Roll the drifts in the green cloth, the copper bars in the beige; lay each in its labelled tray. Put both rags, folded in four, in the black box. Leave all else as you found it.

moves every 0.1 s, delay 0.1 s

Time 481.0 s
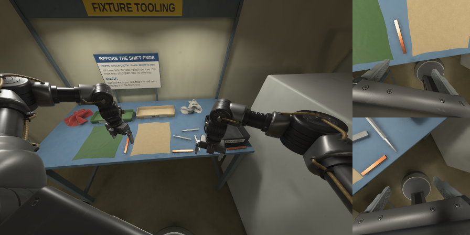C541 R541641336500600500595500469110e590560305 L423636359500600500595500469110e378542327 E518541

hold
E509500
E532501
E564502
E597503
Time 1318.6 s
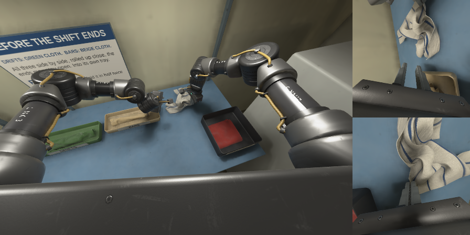C557 R526657381496600507455492589002e565556337 L477639373517571569483571431024e404567324 E497557

R496474494503503501500 L486491476496494488500e472498490
R495467493505504501500 L482488470495493486500
R494467491505504502500 L482488470495493487500
R495467492504504502500 L482489471495493487500
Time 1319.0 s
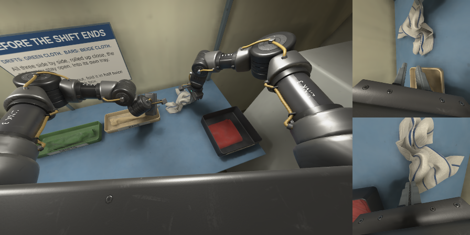C557 R524644378494599514460485590002e572547337 L471635362523572566502567426024e392567319 E497557

R496469494504505502500 L484489472495493486500
R495469494504505502500 L484489472495493486500
R494469493504504502500 L484490473495493487500
R494469491504505501500 L488493476496494488500
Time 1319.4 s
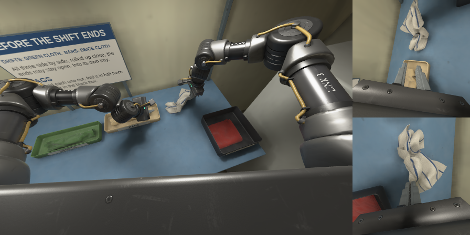C557 R522631375493598520466478592002e577538336 L464630350531571564523559423024e378567310 E497557

R494471490505506501500 L495496480497495488500e478506480
R494471491505506501500 L498498483497495489500
R495472491505507501500 L498499483498495489500
R494472491505507502500 L498499483498496489500
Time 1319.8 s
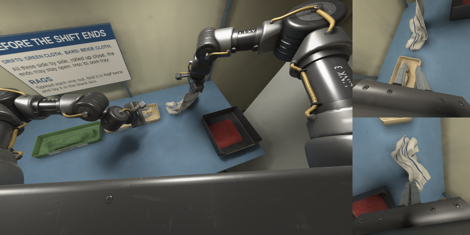C557 R520618371493596528475471592002e578531334 L462629342538568563539551423024e370571301 E497557

R494472490505506501500 L497499482498496489500
R493471490505506501500 L498498482498495489500
R493471490505507501500e492471493 L498499482498495489500
R494471491505507501500e490466491 L498498483498495489500
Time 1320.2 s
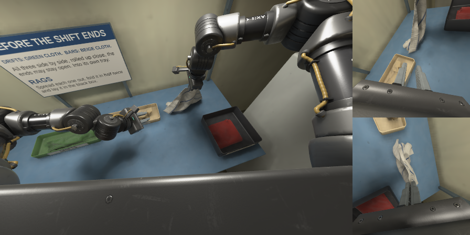C557 R517606367495593536485463592002e577521332 L461628334544563564551541425024e363578290 E497557

R495471490505507501500e490468490 L497498483498495489500
R494472490505507501500e488467488 L497498483498495489500
R494472490505507501500e487467487 L498498484498496489503
R493473491505507501500e485471487 L502498486498497490500
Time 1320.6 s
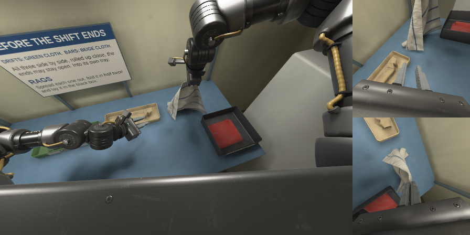C557 R515593363497590544495456590002e572507327 L460627327549558565562529427024e357586277 E497557

R493474491505507500500e482471486 L506500490499497491504
R493475492505508499500e478469483 L507501492499498492500
R493475492505508499500e476468480 L507500492500498492500
R493476491505508500500e478472480 L507500492500498492500
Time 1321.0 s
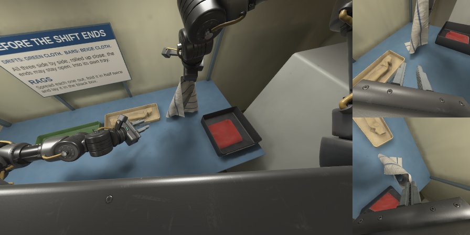C557 R511582359503586550505450586002e563494320 L462627323553553566568520429028e357593269 E497557

R492475490504508500500e479474479 L507500492499498492504
R493475491504508499500e477473475 L507500492499498492500
R493475492505508499500e476473472 L507500492499498492500
R493475491505508499500e479477475 L507500492499498492500
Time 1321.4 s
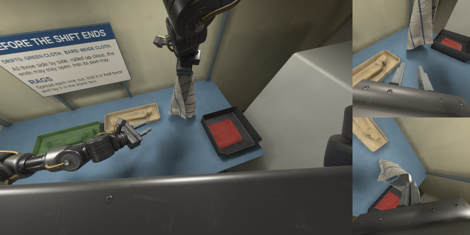C557 R508571356509583555514444582002e553483310 L465627320557548567572511431032e359599263 E497557

R493475490505508500500e480479475 L507500492499498492503
R493475491505508500500e481482476 L507501492499498492500
R494477492504507499500e483487479 L506501492499498492500
R496486495502504499500 L504500495500499495500
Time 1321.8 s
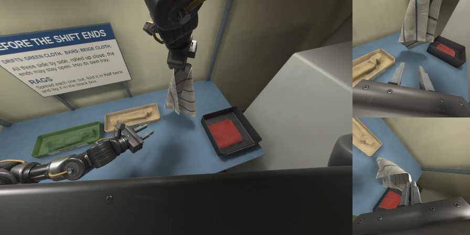C557 R505561352516579559522439576002e545476300 L468627317560542568574501433035e361604258 E497557

R498495498501502500500
hold
hold
hold
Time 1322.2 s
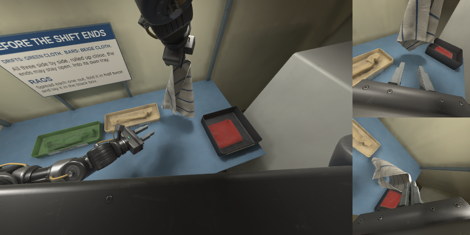C557 R505559351518578560524438575002e544475299 L468627316561541568574500433035e361605256 E497557

hold
L500501499
hold
hold
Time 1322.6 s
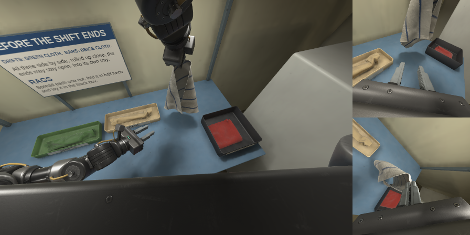C557 R505559351518578560524438575002e544475299 L468627316561541568574500433035e361605257 E497557

hold
hold
hold
hold
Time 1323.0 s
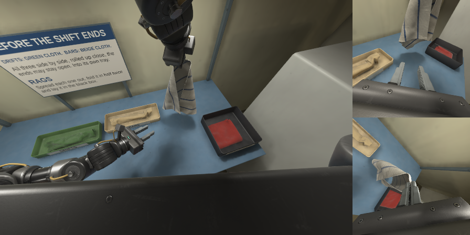C557 R505559351518578560524438575002e544475299 L468627316561541568574500433035e361605257 E497557

hold
hold
hold
hold
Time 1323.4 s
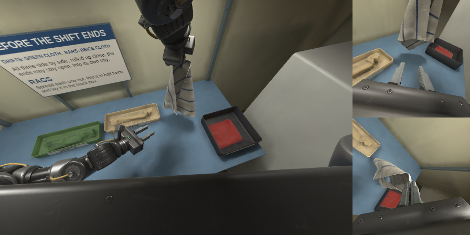C557 R505560351518578560524438575002e544475299 L468627316561541568574500433035e361605257 E497557

hold
hold
hold
hold
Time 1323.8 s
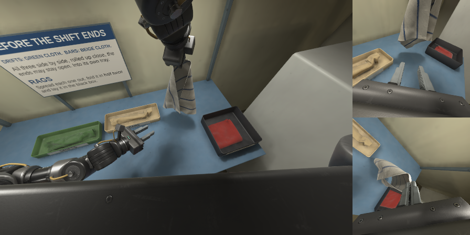C557 R505559351518578560524438575002e544475299 L468627316561541568574500433035e361605257 E497557

hold
hold
hold
hold
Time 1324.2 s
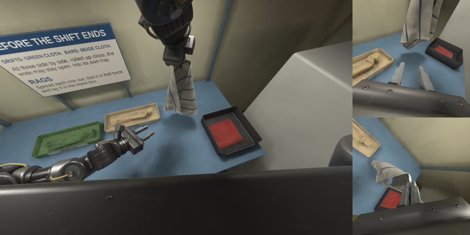C557 R505559351518578560524438575002e544475299 L468627316561541568574500433035e361605257 E497557

hold
hold
hold
hold
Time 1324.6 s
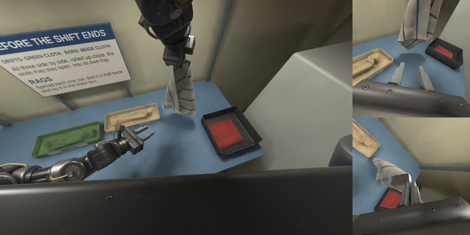C557 R505559351518578560524438575002e544475299 L468627316561541568574500433035e361605257 E497557

hold
hold
hold
hold
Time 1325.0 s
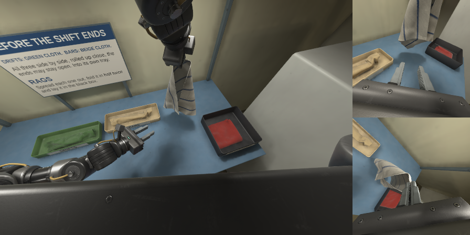C557 R505559351518578560524438575002e544475299 L468627316561541568574500433035e361605257 E497557

hold
hold
hold
hold
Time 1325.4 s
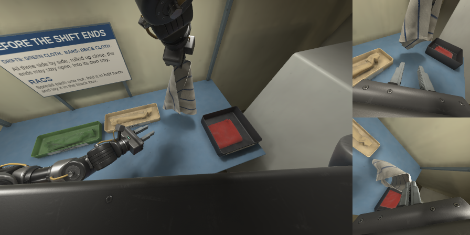C557 R505559351518578560524438575002e544475299 L468627316561541568574500433035e361605257 E497557

hold
hold
hold
hold
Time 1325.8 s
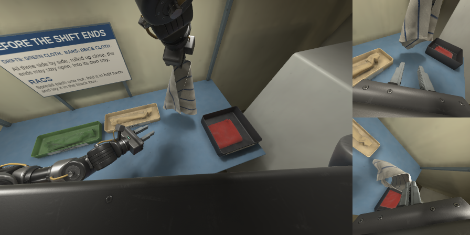C557 R505559351518578560524438575002e544475299 L468627316561541568574500433035e361605257 E497557

hold
hold
hold
hold
hold
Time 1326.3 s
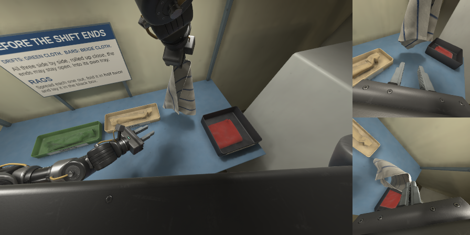C557 R505559351518578560524438575002e544475299 L468627316561541568574500433035e361605257 E497557

Re502503504
Re505507511
Re506510515
R501502503500502500500 L504500503501498500500
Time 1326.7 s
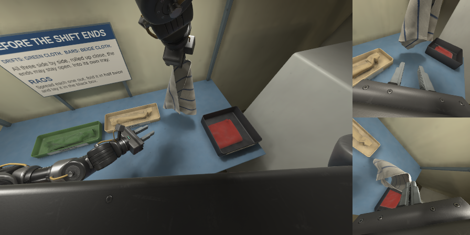C557 R505559351517578560524438575002e546477303 L468627316561541568574500433035e361605257 E497557

R501503505500504500500 L511499509501494499500
R501503507501506500500e489502498 L515498513502491499500
R501502507501508500500e486500495 L516498515502490499500
R500502507501508500500 L516498515502490499500
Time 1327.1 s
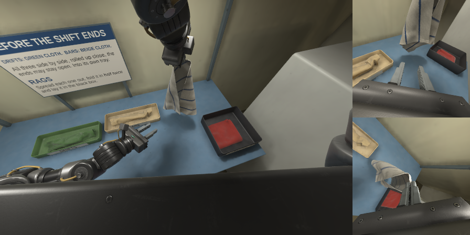C557 R505561354522578558529438573002e542479303 L473626320555539574580500440035e374620254 E497557

R501503508500507500500 L516497515503490499500
R501504508500507500500e492509507 L516498514503490499500
R501503509501507500500 L516499514502490499500
R501503508501508500500 L516499515502489499500
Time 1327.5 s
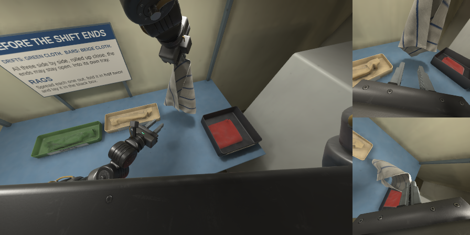C557 R505562357528578556536438569002e538482305 L480625326545535582588501452035e400636245 E497557

R501503507500508500500 L515498515502489499500
R501503507500507500500 L515498514502490499500
R501503508501507500500 L515498514502490499500
R500504508501507500500 L515498514502490500500
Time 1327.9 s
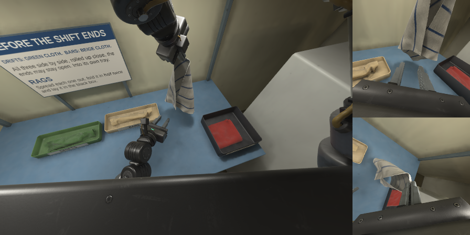C557 R506563361534578553544437565002e534485306 L486624333533532589594500465035e428643238 E497557

R500504507500507500500 L516498514503490500500e551500497
R501503507500507500500 L516498513503490499500e544498501
R500503508500508500500 L516498513502490499500
R500502506501506500500 L512498510502492499500
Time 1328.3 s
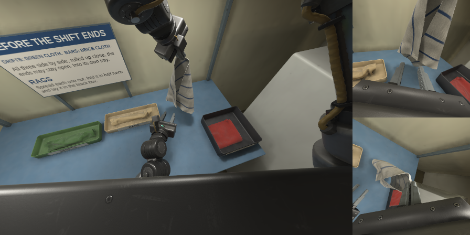C557 R506564364539578549551437559002e529489307 L493623338520529594598500479035e448642238 E497557

R500501503
L501500501
hold
hold
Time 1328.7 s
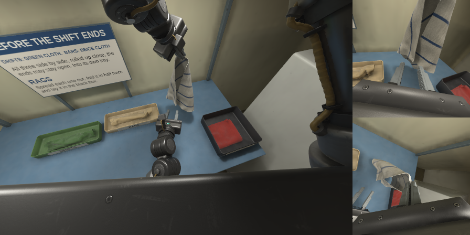C557 R506564365541578548553437557002e528489307 L495623340515527595599500485035e451642238 E497557

hold
hold
L500501501
hold
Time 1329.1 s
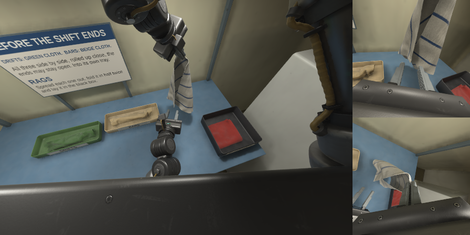C557 R506564365541578548553437557002e528489307 L495623340515527595599500484035e451642238 E497557

hold
L500500500
hold
hold
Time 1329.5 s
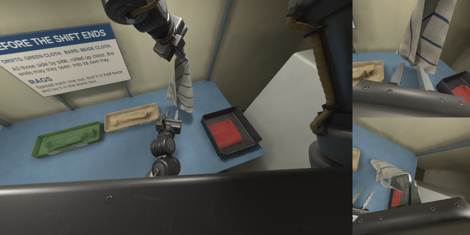C557 R506564365541578548553437557002e528489307 L495623341515527595599500484035e451642238 E497557

hold
hold
hold
hold
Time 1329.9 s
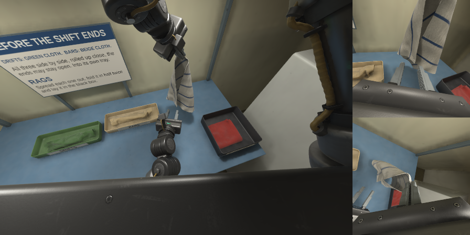C557 R506564365541578548553437557002e528489307 L495623341515527595599500484035e451642238 E497557

hold
hold
hold
hold
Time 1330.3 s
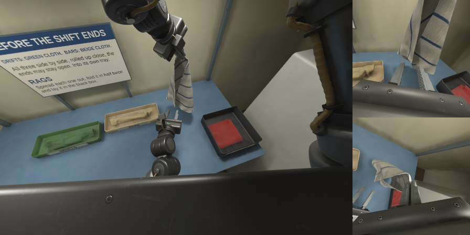C557 R506564365541578548553437557002e528489307 L495623341515527595599500484035e451642238 E497557

hold
hold
hold
hold
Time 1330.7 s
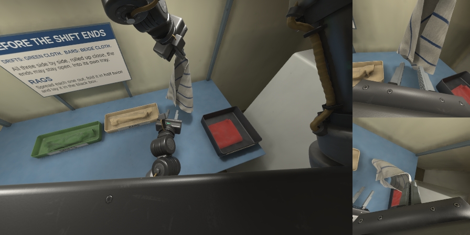C557 R506564365541578548553437557002e528489307 L495623341515527595599500484035e451642238 E497557

hold
hold
hold
hold
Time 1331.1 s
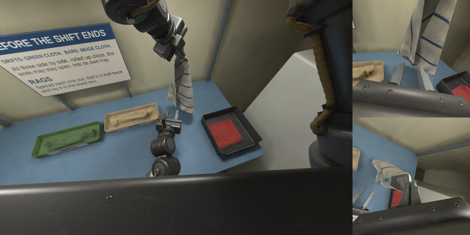C557 R506564365541578548553437557002e528489307 L495623341515527595599500484035e451642238 E497557

hold
hold
hold
hold
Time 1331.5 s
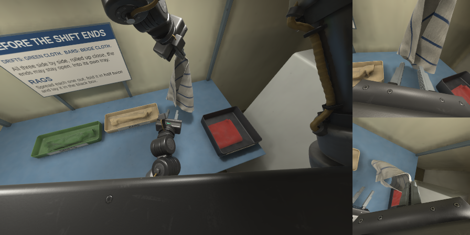C557 R506564365541578548553437557002e528489307 L495623341515527595599500484035e451642238 E497557

hold
hold
hold
hold
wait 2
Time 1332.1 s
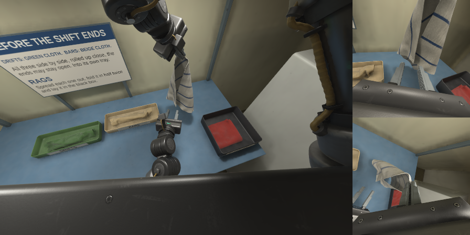C557 R506564365541578548553437557002e528489307 L495623341515527595599500484035e451642238 E497557

hold
hold
hold
Le495500508
Le489501516
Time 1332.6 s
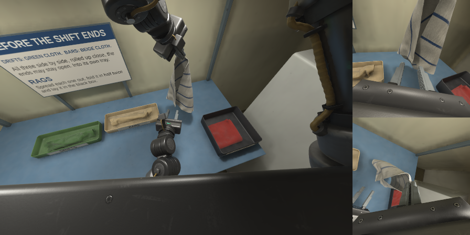C557 R506564365541578548553437557002e528489308 L495623341515527595599500484035e450642240 E497557

L500501501e489500519
L501502505500498500500
L503502509500496500500
L503502507e508497508
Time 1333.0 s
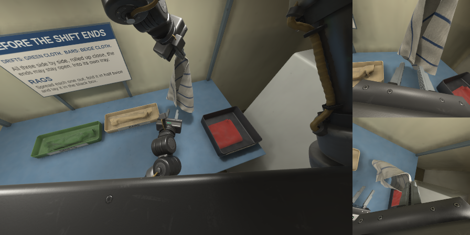C557 R506564365541577548553437557002e529489307 L496623343512527595599500487035e450642245 E497557

Le497498514
L500501501500499500497e492498518
L501502505500497500500e499497517
L502502509500496500500e510497509
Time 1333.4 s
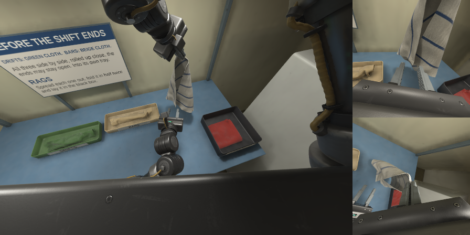C557 R506564365541577548553437557002e528489308 L496624344509527596600500490032e449641251 E497557

L503502507e507498508
L502501502500499500500e497498515
L500501500e492497518
L500502505500498500500e499496515
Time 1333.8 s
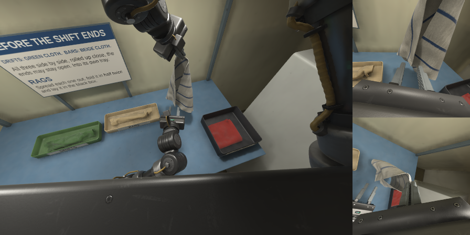C557 R506564365541578548553437557002e528489308 L497624346507527596600500493032e448640256 E497557

L502503510499496500500e508496510
L502503511e510497505
L502503511500499500500e505499502
L500503511
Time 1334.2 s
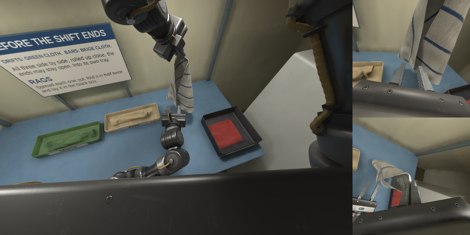C557 R506564365541578548553437557002e528489307 L497625351503528596600500496032e451639258 E497557

L499503511
L498503511
L499503511e501499502
L500502507
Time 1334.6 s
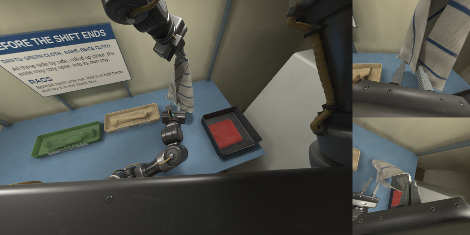C557 R506564365541577548553437557002e529489307 L497626355503527596600500496032e451638261 E497557

hold
hold
L499500500500500500492
L499501500
